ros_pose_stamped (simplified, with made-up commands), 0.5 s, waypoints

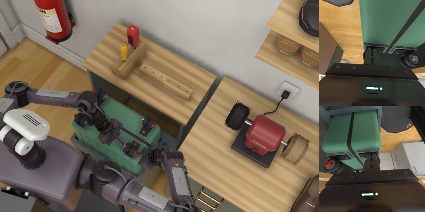R 288 -275 827, 16 57 -81, -96 28 1, 4. L 316 -179 826, -13 -54 -83, 97 -24 0, 3. Base. Camera -173 -445 2448, 40 9 -91, 28 -96 3
right_pose: {position: {x: 0.2884, y: -0.2747, z: 0.8269}, orientation: {x: -0.570, y: 0.760, z: 0.189, w: 0.248}}
right_gripper: {position: 0.0037}
left_pose: {position: {x: 0.3155, y: -0.1793, z: 0.8256}, orientation: {x: 0.754, y: 0.589, z: -0.229, w: 0.180}}
left_gripper: {position: 0.0035}
base: {forward: 0.0000, left: 0.0000, turn_left: 0.000}

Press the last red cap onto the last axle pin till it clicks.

right_pose: {position: {x: 0.2886, y: -0.2706, z: 0.8274}, orientation: {x: -0.572, y: 0.754, z: 0.196, w: 0.257}}
right_gripper: {position: 0.0068}
left_pose: {position: {x: 0.3112, y: -0.1848, z: 0.8282}, orientation: {x: 0.752, y: 0.584, z: -0.240, w: 0.188}}
left_gripper: {position: 0.0068}
